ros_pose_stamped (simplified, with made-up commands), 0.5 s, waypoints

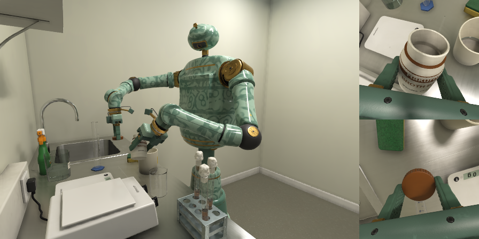R 476 -169 163, -1 10 -99, 4 99 10, 53. L 454 114 172, 40 -57 -72, -92 -22 -34, 61. Camera 697 823 406, -52 -84 -15, -85 53 0
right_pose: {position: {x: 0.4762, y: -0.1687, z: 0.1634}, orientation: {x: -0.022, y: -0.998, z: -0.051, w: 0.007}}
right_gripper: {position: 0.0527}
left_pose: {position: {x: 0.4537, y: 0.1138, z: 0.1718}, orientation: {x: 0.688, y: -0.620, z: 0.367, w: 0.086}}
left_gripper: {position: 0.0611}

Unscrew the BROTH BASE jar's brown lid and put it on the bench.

right_pose: {position: {x: 0.4822, y: -0.2179, z: 0.0627}, orientation: {x: -0.046, y: -0.999, z: -0.005, w: 0.001}}
right_gripper: {position: 0.0428}
left_pose: {position: {x: 0.4582, y: 0.1944, z: 0.1606}, orientation: {x: 0.647, y: -0.621, z: 0.439, w: -0.059}}
left_gripper: {position: 0.0515}
